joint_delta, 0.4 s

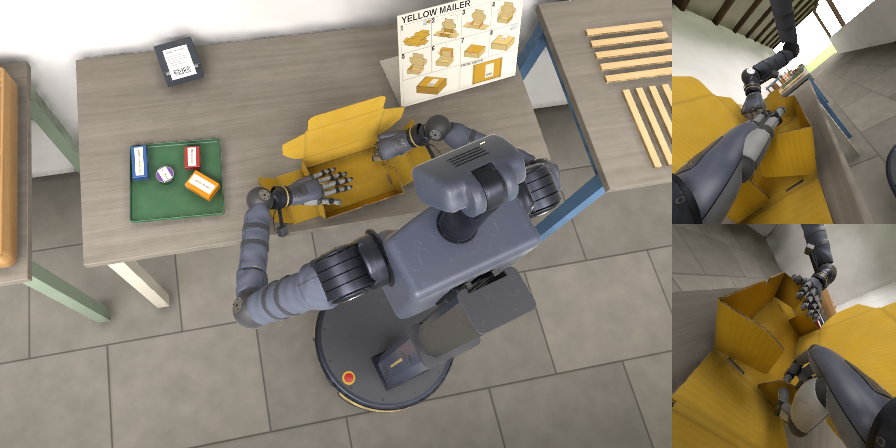R joints 14 41 -38 109 62 -52 -60, 448 -117 40, 35 7 -93, 3 100 8, 0, tips 18 37 106, 19 51 107, 6 45 62, -10 43 56, -22 42 51. L joints 10 38 -31 94 103 -65 -87, 389 107 30, -1 -47 -88, 7 88 -47, 30, tips 58 -103 74, 27 -143 97, 4 -153 102, -18 -145 97, -40 -123 85. Torso joints 741. Base. Camera -159 426 1534, 29 -20 -94, -42 -90 6

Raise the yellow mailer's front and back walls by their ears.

R501499499496502501497500t503513494i504485486m500500501r500499500l501500500 L575458462378525419585499t496499500i500500500m500501501r500500500l500500500 B500500500
